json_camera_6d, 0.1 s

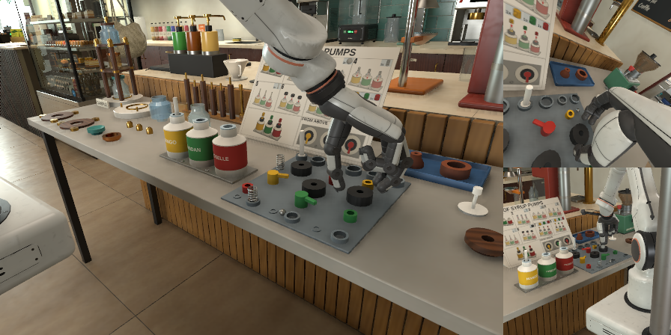R 211 26 633, 5 91 41, 100 -5 -1, 57, tips 21 27 177, 34 105 178, 9 106 178, -14 57 94, -30 55 85. Base. Camera 338, -4 -91 -41
{"arm": {"position": [0.211, 0.026, 0.633], "rotation": [-0.008, -0.412, 0.911, 0.999, -0.045, -0.011], "gripper": 0.057, "thumb": [0.021, 0.027, 0.177], "index": [0.034, 0.105, 0.178], "middle": [0.009, 0.106, 0.178], "ring": [-0.014, 0.057, 0.094], "little": [-0.030, 0.055, 0.085]}, "base": [0.000, 0.000, 0.000]}

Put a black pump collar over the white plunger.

{"arm": {"position": [0.213, 0.040, 0.639], "rotation": [-0.002, -0.413, 0.911, 0.999, -0.043, -0.017], "gripper": 0.055, "thumb": [0.021, 0.030, 0.177], "index": [0.034, 0.103, 0.178], "middle": [0.009, 0.104, 0.178], "ring": [-0.014, 0.057, 0.093], "little": [-0.030, 0.055, 0.084]}, "base": [0.000, 0.000, 0.000]}
